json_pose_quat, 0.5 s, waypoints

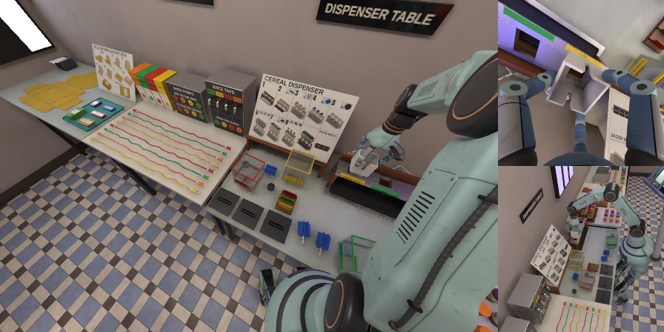R 423 -289 201, -1 0 -100, 53 85 0, 77, tips 0 -48 146, 40 21 147, -40 21 146. Base. Camera 46 204 721, 58 -4 -81, -7 -100 0
{"arm": {"position": [0.423, -0.289, 0.201], "rotation": [0.006, -0.275, -0.962, 0.000], "gripper": 0.077, "thumb": [0.000, -0.048, 0.146], "index": [0.040, 0.021, 0.147], "middle": [-0.040, 0.021, 0.146]}, "base": [0.000, 0.000, 0.000]}

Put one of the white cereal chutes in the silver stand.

{"arm": {"position": [0.433, -0.294, 0.191], "rotation": [0.002, -0.275, -0.961, 0.002], "gripper": 0.062, "thumb": [0.000, -0.039, 0.146], "index": [0.022, 0.015, 0.143], "middle": [-0.023, 0.014, 0.142]}}
